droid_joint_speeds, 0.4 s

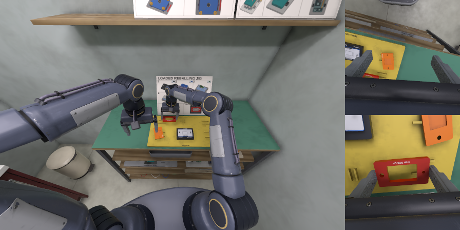R joints -5 60 15 57 -26 73 29, 607 -76 70, -6 12 -99, 9 99 11, 95. L joints -34 15 1 98 -17 80 40, 370 72 266, 0 0 -100, 0 100 0, 110. Torso joints 510. Base. Camera 53 -12 684, 68 -11 -72, -15 -99 0

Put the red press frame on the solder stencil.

[0.11, -0.70, -0.17, 1.19, -0.14, -0.55, 0.28, 0.23, 0.00, 0.00, 0.00, 0.00, 0.00, 0.00, 0.00, 0.00, 0.000, 0.000, 0.000, 0.000]
